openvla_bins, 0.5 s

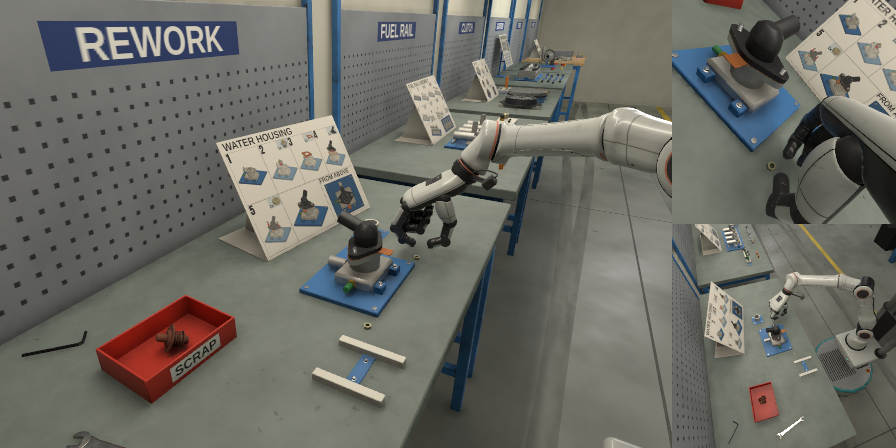R 205 55 1026, 0 91 42, -98 -9 19, 11, tips 24 44 155, 25 90 156, 9 62 105, -14 57 93, -30 56 84. Base. Camera 1396, 0 -90 -43

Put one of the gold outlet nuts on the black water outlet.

123 139 132 128 124 126 20 128 128 128 128 128 128 128 128 128 128 128 128 128 128 128 128 128 128
